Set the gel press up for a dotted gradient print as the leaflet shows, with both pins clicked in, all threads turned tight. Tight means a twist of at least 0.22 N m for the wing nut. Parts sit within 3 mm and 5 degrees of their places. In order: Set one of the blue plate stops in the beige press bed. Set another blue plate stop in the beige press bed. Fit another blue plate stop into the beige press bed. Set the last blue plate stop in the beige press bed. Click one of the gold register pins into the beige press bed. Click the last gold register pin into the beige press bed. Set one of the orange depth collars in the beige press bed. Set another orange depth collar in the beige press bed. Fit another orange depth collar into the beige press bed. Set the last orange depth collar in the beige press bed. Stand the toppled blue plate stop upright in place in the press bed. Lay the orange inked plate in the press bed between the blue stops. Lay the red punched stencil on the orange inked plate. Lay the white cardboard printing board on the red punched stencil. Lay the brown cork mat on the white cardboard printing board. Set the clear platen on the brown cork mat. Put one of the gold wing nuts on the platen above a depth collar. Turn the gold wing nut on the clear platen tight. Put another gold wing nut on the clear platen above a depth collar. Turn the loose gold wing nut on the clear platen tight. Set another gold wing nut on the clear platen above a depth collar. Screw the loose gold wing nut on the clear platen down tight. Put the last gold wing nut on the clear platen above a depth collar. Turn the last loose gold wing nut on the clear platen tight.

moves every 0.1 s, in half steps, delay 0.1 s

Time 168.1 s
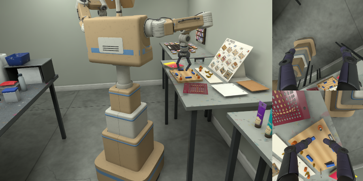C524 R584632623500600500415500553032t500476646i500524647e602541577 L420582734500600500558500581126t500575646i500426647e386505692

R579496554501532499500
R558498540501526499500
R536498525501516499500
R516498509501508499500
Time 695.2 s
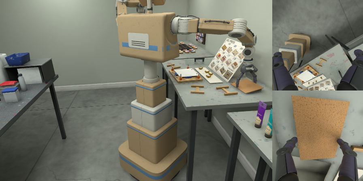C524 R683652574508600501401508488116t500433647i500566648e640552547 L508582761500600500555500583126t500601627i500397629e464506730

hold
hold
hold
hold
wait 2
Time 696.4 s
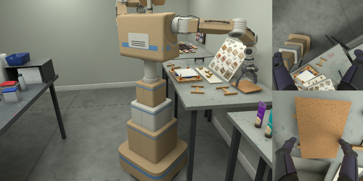C524 R683651574505600500401505488126t500426645i500573646e641552549 L508582761500600500555500583126t500601627i500397629e464506730

R494470492500500503500
R491466486499502507500
R488466483499502507500
R490478488500502506500
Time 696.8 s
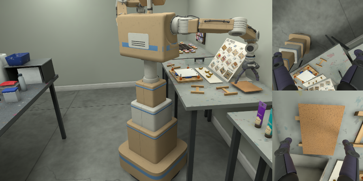C524 R682645572502600500401502488126t500418642i500580643e640550547 L508582761500600500555500583126t500601627i500397629e464506730

hold
hold
hold
hold
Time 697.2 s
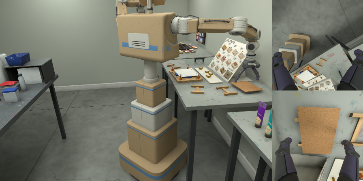C524 R682643571500600500401500489126t500418642i500580643e640549546 L508582761500600500555500583126t500601627i500397629e464506730

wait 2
R497522497
R497546497
R497552497
R497540500500500500500
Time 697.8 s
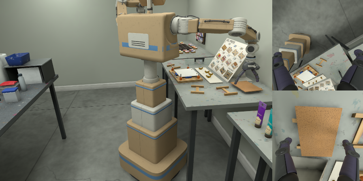C524 R681648571500600500401500489126t500418642i500580643e640551548 L508582761500600500555500583126t500601627i500397629e464506730

R497520500
R496504499
hold
hold
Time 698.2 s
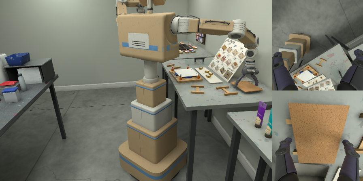C524 R681654571500600500401500489126t500419642i500580643e641554550 L508582761500600500555500583126t500601627i500397629e464506730

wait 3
R497496500
hold
hold
Rt500514504i500488504
hold
hold
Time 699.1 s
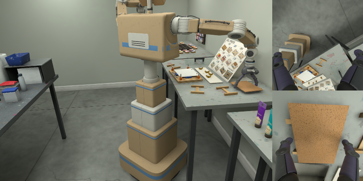C524 R681654571500600500401500489126t500425644i500576645e641554550 L508582761500600500555500583126t500601627i500397629e464506730

Rt500503501i500494501
Rt500499501i500483504
Rt500521506i500450503
Rt500545504i500425491
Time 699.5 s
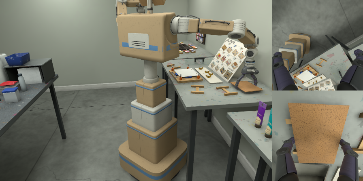C524 R681654571500600500401500489123t500428645i500567647e641554550 L508582761500600500555500583126t500601627i500397629e464506730

Rt500546504i500433492
Rt500545506i500439491
Rt500541506i500444494
Rt500537506i500449496
Rt500534506i500454498
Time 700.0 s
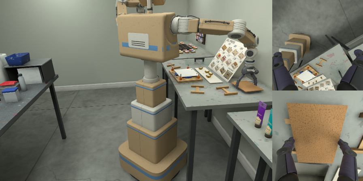C524 R681654571500600500401500489120t500427646i500564648e641553549 L508582761500600500555500583126t500601627i500397629e464506730

Rt500530506i500459499
R497492500t500526506i500464501
R497482500t500523506i500467501
R493468499t500521506i500471502
R486454498t500519505i500473502
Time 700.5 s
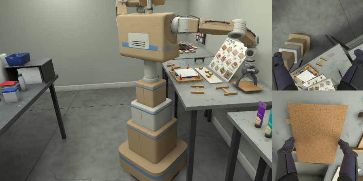C524 R681653571500600500401500489121t500427646i500565647e640553549 L508582761500600500555500583126t500601627i500397629e464506730

R470442497
R453436498t500526506i500466502
R433440498t500527506i500464502
R415448503
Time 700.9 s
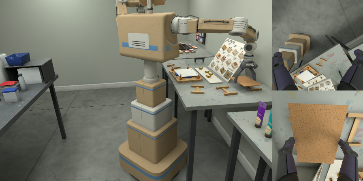C524 R676642571500600500401500489122t500427647i500565647e638549541 L508582761500600500555500583126t500601627i500397629e464506730

R404460512i500463501
R401468525
R413476544500502503500
R426484565t500525505
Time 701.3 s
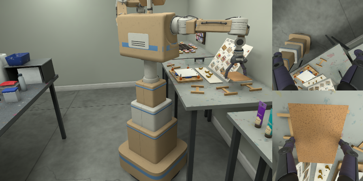C524 R658634573501600500401501489121t500428647i500565647e632547531 L508582761500600500555500583126t500601627i500397629e464506730

R441490584500502503500
R451496594500504503500t500523505i500464502e543484580 Le503500500
R456498598e541474595
R456496595500502500500
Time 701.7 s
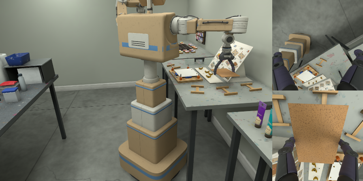C524 R646632589500600500400500491121t500428647i500565646e637546540 L508582761500600500555500583126t500601627i500397629e464506730

R453496592t500522505i500465502
R448496591501502501500e521480604
R447498590e514476606
R445498586
